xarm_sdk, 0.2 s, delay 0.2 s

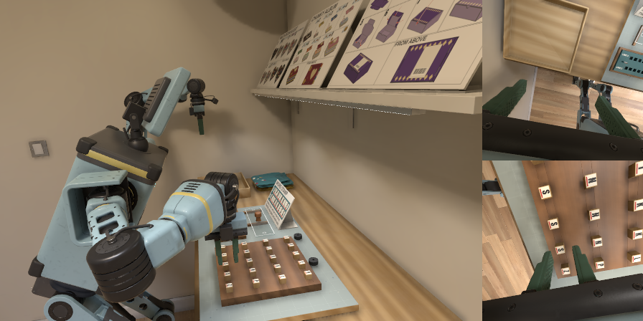R 375 -343 99, -1 1 -100, 100 -1 -1, 32. L 358 394 352, 0 0 -100, 0 -100 0, 110. Base. Camera 326 -1093 554, 14 96 -24, 98 -16 -8
right.set_servo_cartesian([375.3, -342.7, 98.8, -179.6, -0.4, 89.5])
right.set_gripper_position(244)
left.set_servo_cartesian([357.7, 393.7, 352.1, 179.9, 0.0, 0.0])
left.set_gripper_position(850)
base.move(0.0, 0.0, 0.0)

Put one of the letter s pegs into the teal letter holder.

right.set_servo_cartesian([375.0, -345.3, 87.7, -180.1, -0.4, 89.7])
left.set_servo_cartesian([357.9, 394.0, 351.9, 180.0, 0.0, 0.0])
base.move(0.0, -0.1, 0.0)
